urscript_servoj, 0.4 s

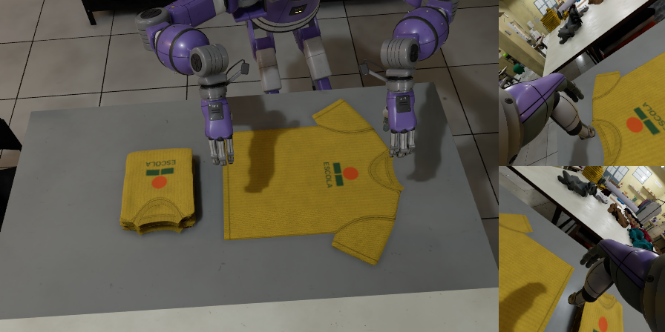R joints 137 67 -83 94 -106 78 -144, 596 -372 210, 0 0 -100, 99 -17 0, 69, tips 15 5 124, 21 88 125, 4 89 125, -12 89 122. L joints 133 20 -83 73 68 -74 45, 681 30 182, -1 0 -100, -98 17 1, 66, tips 15 -6 125, 21 -87 126, 4 -88 126, -12 -88 122. Torso joints 274. Base. Camera 1371 -465 1237, -56 10 -82, 26 96 -6
servoj([2.3994, 1.1759, -1.4445, 1.6329, -1.8479, 1.3577, -2.5093]) # right
rq_move(72) # right
set_thumb([0.015, 0.005, 0.124]) # right
set_index([0.021, 0.088, 0.125]) # right
set_middle([0.004, 0.089, 0.125]) # right
set_ring([-0.012, 0.089, 0.122]) # right
servoj([2.3205, 0.3538, -1.4567, 1.2816, 1.1952, -1.2934, 0.7889]) # left
rq_move(78) # left
set_thumb([0.015, -0.006, 0.125]) # left
set_index([0.021, -0.087, 0.126]) # left
set_middle([0.004, -0.088, 0.126]) # left
set_ring([-0.012, -0.088, 0.122]) # left
set_torso([0.274])
set_base([0.000, 0.000, 0.0000])

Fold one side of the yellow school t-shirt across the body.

servoj([2.2737, 1.1007, -1.4845, 1.4866, -1.9239, 1.1976, -2.4973]) # right
rq_move(105) # right
set_thumb([0.015, 0.011, 0.125]) # right
set_index([0.021, 0.081, 0.125]) # right
set_middle([0.004, 0.081, 0.125]) # right
set_ring([-0.012, 0.081, 0.122]) # right
servoj([2.2348, 0.2349, -1.4825, 1.0008, 1.1945, -1.1307, 0.6204]) # left
rq_move(101) # left
set_thumb([0.015, -0.009, 0.125]) # left
set_index([0.021, -0.081, 0.126]) # left
set_middle([0.004, -0.080, 0.126]) # left
set_ring([-0.012, -0.082, 0.122]) # left
set_torso([0.276])
